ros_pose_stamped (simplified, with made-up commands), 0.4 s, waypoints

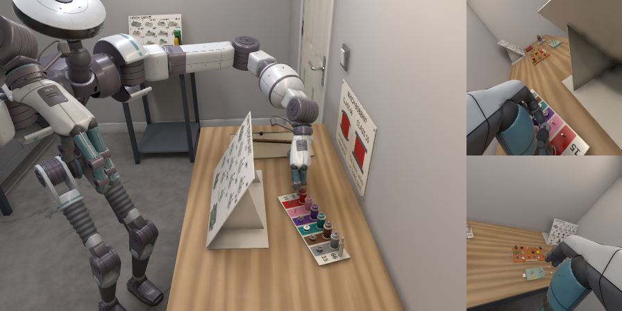R 637 -292 1269, 0 0 -100, 100 0 0, 119, tips 21 -14 152, 30 130 154, 6 130 155. L 732 339 888, 2 -5 -100, -61 79 -5, 3, tips 24 -41 133, 27 -74 135, 9 -55 83. Base. Camera 1231 -547 1643, -56 64 -53, 77 64 -4
right_pose: {position: {x: 0.6367, y: -0.2917, z: 1.2694}, orientation: {x: -0.707, y: -0.707, z: -0.002, w: 0.000}}
right_gripper: {position: 0.1190}
right_thumb: {thumb_x: 0.0213, thumb_y: -0.0136, thumb_z: 0.1519}
right_index: {index_x: 0.0300, index_y: 0.1296, index_z: 0.1536}
right_middle: {middle_x: 0.0057, middle_y: 0.1303, middle_z: 0.1545}
left_pose: {position: {x: 0.7323, y: 0.3387, z: 0.8880}, orientation: {x: -0.322, y: 0.947, z: -0.026, w: 0.002}}
left_gripper: {position: 0.0027}
left_thumb: {thumb_x: 0.0241, thumb_y: -0.0411, thumb_z: 0.1327}
left_index: {index_x: 0.0267, index_y: -0.0739, index_z: 0.1352}
left_middle: {middle_x: 0.0086, middle_y: -0.0545, middle_z: 0.0834}
base: {forward: 0.0000, left: 0.0000, turn_left: 0.000}

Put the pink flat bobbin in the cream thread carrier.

right_pose: {position: {x: 0.6366, y: -0.2916, z: 1.2694}, orientation: {x: -0.707, y: -0.707, z: -0.002, w: 0.001}}
right_index: {index_x: 0.0300, index_y: 0.1295, index_z: 0.1536}
right_middle: {middle_x: 0.0057, middle_y: 0.1302, middle_z: 0.1545}
left_pose: {position: {x: 0.7620, y: 0.3015, z: 0.8460}, orientation: {x: -0.331, y: 0.943, z: -0.025, w: 0.011}}
left_gripper: {position: 0.0000}
left_thumb: {thumb_x: 0.0243, thumb_y: -0.0437, thumb_z: 0.1316}
left_index: {index_x: 0.0276, index_y: -0.0718, index_z: 0.1344}
left_middle: {middle_x: 0.0086, middle_y: -0.0545, middle_z: 0.0833}
base: {forward: 0.0001, left: 0.0000, turn_left: 0.000}
